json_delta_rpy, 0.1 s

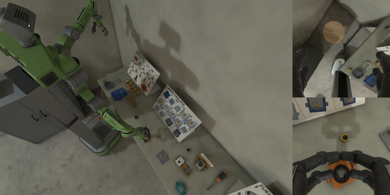R 191 -670 77, 47 -42 -78, -66 -75 0, 0, tips 18 -9 130, 18 4 130, -18 22 130, -18 -22 130. L 671 279 404, 0 1 -100, 31 -95 0, 126, tips 18 74 147, 18 -74 147, -18 -74 147, -18 74 147. Base. Camera -105 -870 1213, 43 32 -84, 59 -81 -1

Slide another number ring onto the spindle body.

{"right": {"position": {"x": -0.4, "y": -0.5, "z": -2.2}}}
